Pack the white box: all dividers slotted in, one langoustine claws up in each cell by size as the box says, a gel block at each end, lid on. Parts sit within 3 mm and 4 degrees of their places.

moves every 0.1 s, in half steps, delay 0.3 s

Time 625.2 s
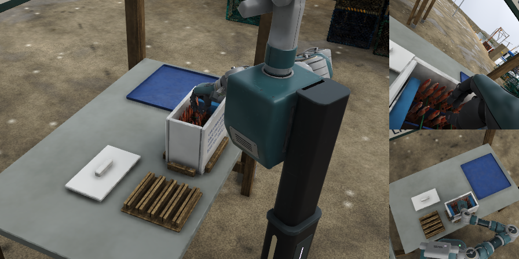C535 R516712584486598514420481557011t515534625i524560626m507560626r490540566l478539559e621664594

R500508496499516502500
R498522495500520504500
R497532496501518503500e488522498
R499538497500512500500
R500532500
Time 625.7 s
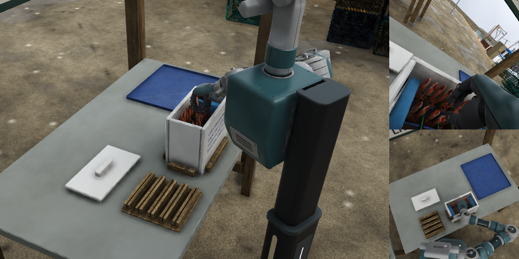C535 R516713584486598514424480562011t515534625i524560626m507560626r490540566l478539559e619667594

R501528498
R500522496
R499512497
hold
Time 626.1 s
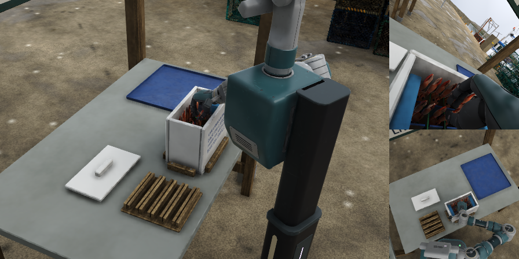C535 R516721584487598515429480567011t515534625i524560626m507560626r490540566l478539559e617670593

R499500497
hold
hold
Rt500506500i500494500m500494500
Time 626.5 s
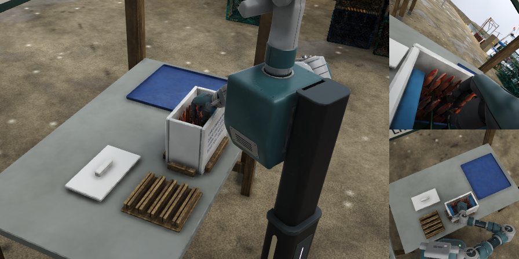C535 R516723584487598515429480567011t515534625i524560626m507560626r490540566l478539559e617671592

hold
Rt500504500i500494500m500494500
Rt501505498i499498499m499498498
Rt501510496i499497498m499497497r500500497l501501498
hold
Rt501510497i499495498m500495498r500500497l501501497
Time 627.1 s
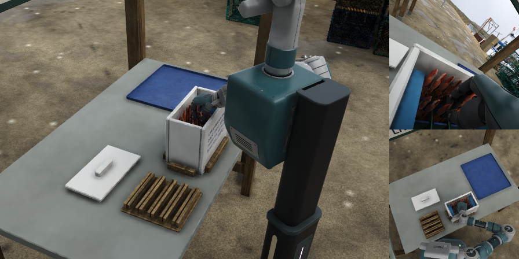C535 R516723584487598515429480567006t514535625i524556626m507556626r490540566l478539559e617671592

Rr500500497
hold
Rr500500497l500500498
hold
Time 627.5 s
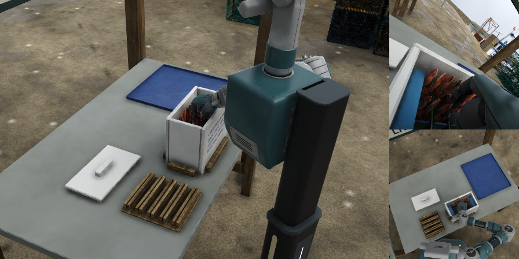C535 R516723584487598515429480567005t514537624i524557625m506557625r490540563l479540556e617671592

R499498497r500501498l500500498
R499496497
hold
R499494497502496501500r500501499l500501499
R499494497502490501500
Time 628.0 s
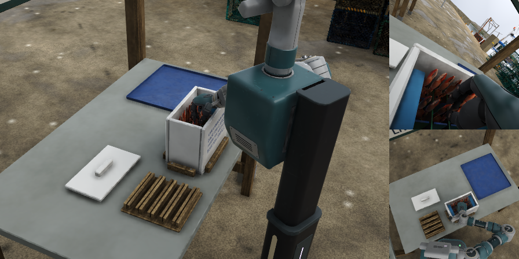C535 R516723584487598515429480567005t514536625i524556625m507557625r490540559l479540554e617671592

R497496496500482500500
R497498496500478500500r500501499
R497500496500476500500
R497498496500474500500
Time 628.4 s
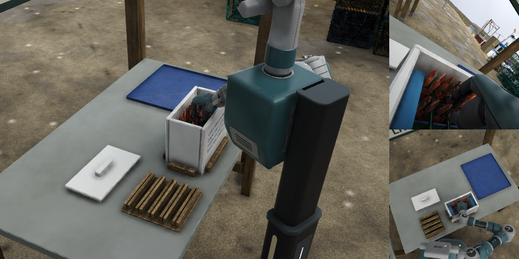C535 R516722584485598515426479564005t514536625i524556625m507557625r490541558l478541553e619670592

R497498496500474500500
R497498496499476502500
R497500496499480502500
R497500496500486500500
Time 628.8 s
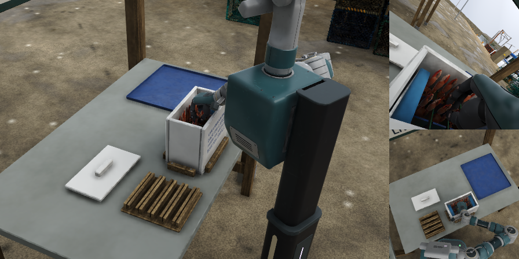C535 R515722584483598512416480550005t514536625i524556625m507557626r490542558l478541552e623666592

R497502496500492500500
hold
R501502498
hold
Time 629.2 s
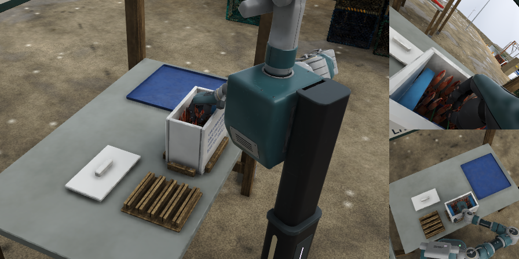C535 R515722583482598510410479539005t514536625i524556625m507557626r490542558l478541552e624664592

hold
hold
R499500497t501505499i500498500m500498499
Rt499500500i500499500m500499500
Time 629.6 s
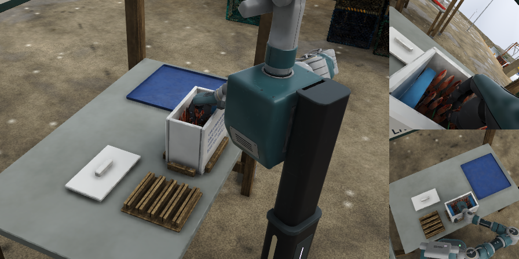C535 R515723583481598509410479539005t514536625i524556625m507557625r490542558l478541552e625664592

Rt500499500i500501500m500501500
Rt500499500i500502500m500502500
Rt500498500i500503500m500503500
Ri500503500
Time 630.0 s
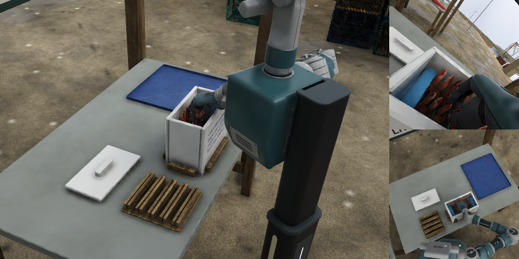C535 R515723583481598509410479539007t514535625i524556626m507557626r490542558l478541552e624664592

Rr500499502l500499501
Rt501500500r500498503l500499504
Rr500497504
Rt501501499r500498503l500500503
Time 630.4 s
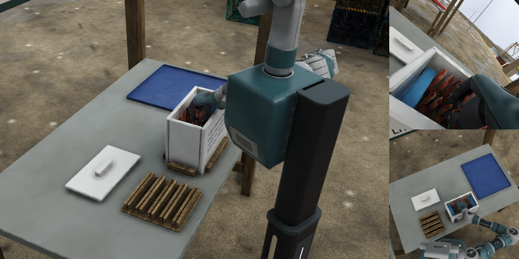C535 R515723583481598509410479539012t514533625i524560626m507560626r490542558l478541553e624664592

Rr500500502
Rr500500502l500500502
Rr500500502
Rr500500502
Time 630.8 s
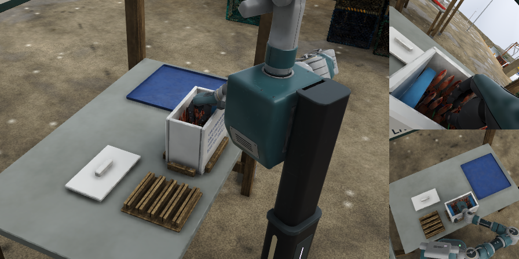C535 R515723583481598509410479539012t515534624i524560626m507560626r490539562l478540557e624664592

Rr500501502l501499502
R499498497
R499488497e500486504
R499476497
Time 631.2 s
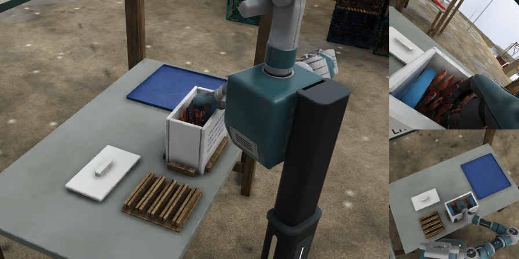C535 R515723583481598509410479539011t515534624i524560626m507560626r490539564l478540558e624664592

R500458496
R499448490
R490456474498506503500
R480476457493512508500
